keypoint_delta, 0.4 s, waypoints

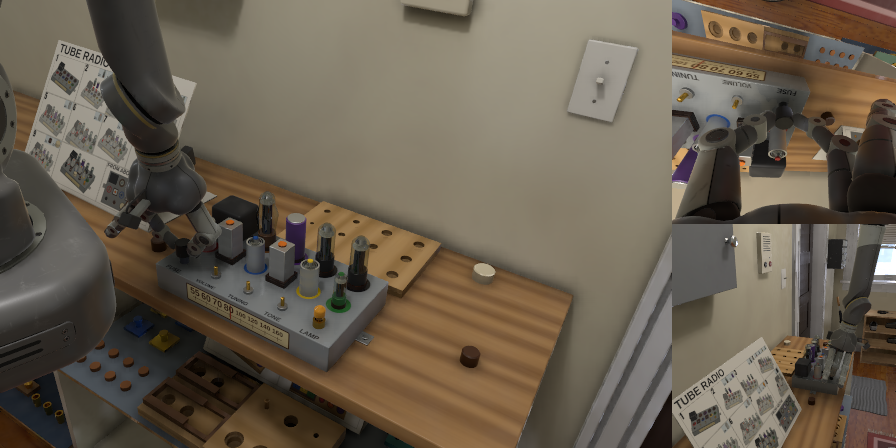R -214 519 760, 5 97 26, -93 -6 37, 19, tips 0 -22 174, 30 116 165, 0 20 177, -30 117 164. Base. Camera 610, 4 52 85, 100 -7 0

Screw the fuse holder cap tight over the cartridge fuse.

R480500513514499468566501483t500507498i500488508m500487495r500490507 B500500499
